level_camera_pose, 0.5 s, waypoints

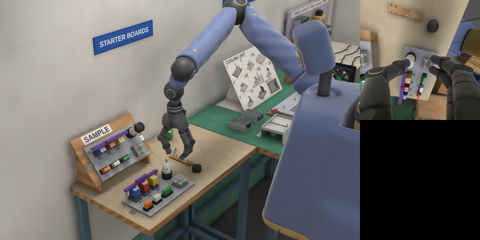R -26 937 1595, 2 100 -2, 87 -2 -49, 46, tips 0 -35 176, 15 34 178, -15 34 178. Camera 1069, -1 45 89, 100 1 0
R493734649502600498587498451046t500500500i500500500m500500500

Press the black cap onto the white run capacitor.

R514747664502600499592498460047
